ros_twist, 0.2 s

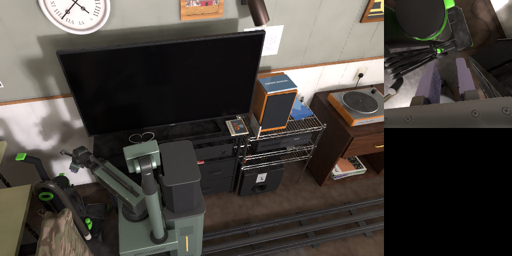R 414 -377 743, 42 -14 -90, -33 -94 0, 26. Base. Camera -87 775 2133, -14 -69 -71, -98 20 0

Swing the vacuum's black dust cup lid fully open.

twist: {linear: {x: 0.000, y: 0.000, z: -0.007}, angular: {x: 0.00, y: 0.00, z: 0.00}}
gripper: {position: 0.026}
cmd_vel: {linear: {x: 0.000, y: 0.000}, angular: {z: 0.00}}
